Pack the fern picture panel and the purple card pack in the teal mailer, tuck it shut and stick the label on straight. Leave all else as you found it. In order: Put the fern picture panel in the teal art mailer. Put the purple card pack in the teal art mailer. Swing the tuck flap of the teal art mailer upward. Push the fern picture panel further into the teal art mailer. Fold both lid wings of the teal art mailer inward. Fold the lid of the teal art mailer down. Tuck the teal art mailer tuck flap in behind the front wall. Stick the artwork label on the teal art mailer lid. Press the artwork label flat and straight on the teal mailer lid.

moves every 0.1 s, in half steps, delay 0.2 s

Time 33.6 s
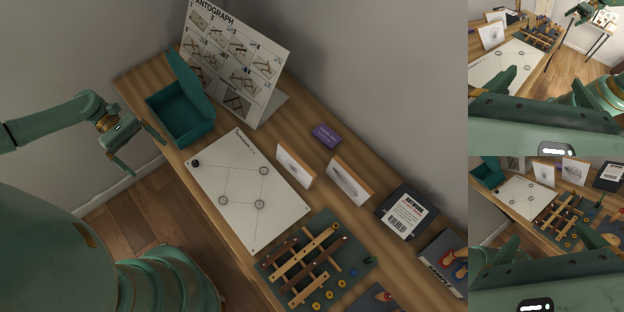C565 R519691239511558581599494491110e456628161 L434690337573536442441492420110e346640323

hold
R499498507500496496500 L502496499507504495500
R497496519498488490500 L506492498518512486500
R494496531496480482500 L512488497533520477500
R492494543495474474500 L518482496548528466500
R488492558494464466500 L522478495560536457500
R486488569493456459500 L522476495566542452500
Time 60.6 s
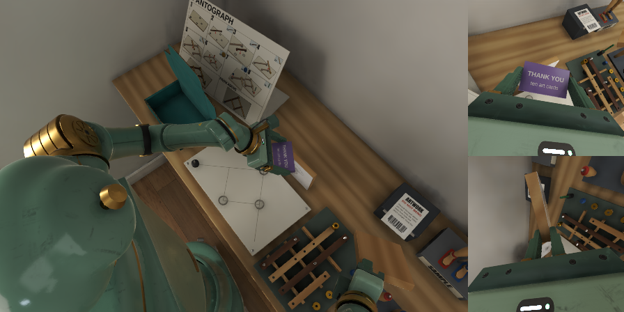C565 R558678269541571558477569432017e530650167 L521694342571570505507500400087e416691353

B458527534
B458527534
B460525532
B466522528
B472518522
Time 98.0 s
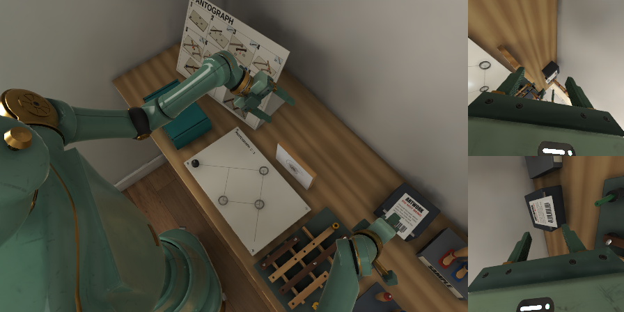C565 R590707295565562544454578458061e514663211 L525688372575562480565425514082e421687364

hold
R506506504
R518518512
R528530518
R534536522500502500500
R533534521
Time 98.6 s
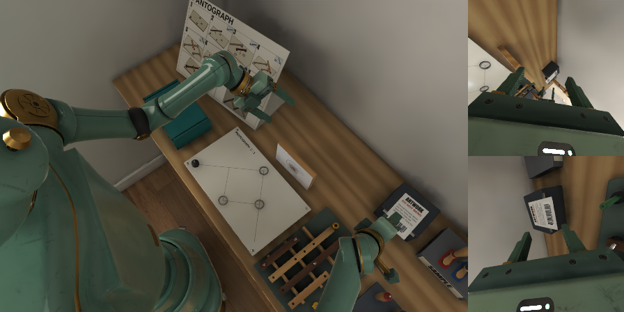C565 R594711298564562544454578458061e515664217 L525688372575562480565426514082e421687364

R527526517
R516516511
R506504504
hold
hold
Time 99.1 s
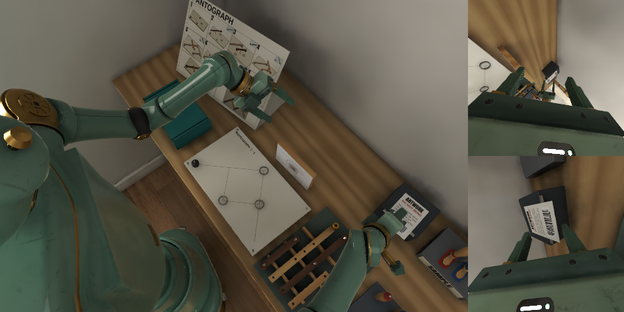C565 R600717302565562544453578458061e515663228 L525688373575562480565426514082e421687364

hold
hold
R500500500
hold
R499500498
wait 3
R500498500500500500460
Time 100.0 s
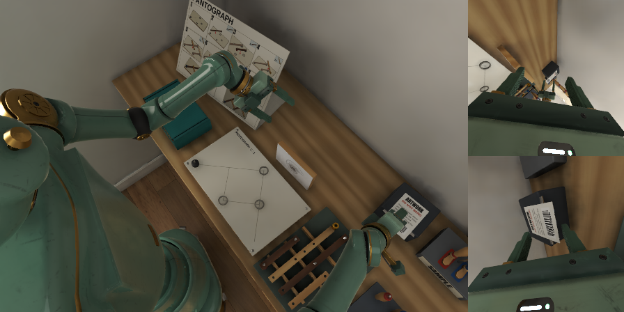C565 R600718301565562544453578458061e515664228 L525688373575562480565426514082e421687364

R500498500500500500460
R500500500500500500460
hold
R498498501
hold
R499498498500500500460
R506494504502500499478
R506502504
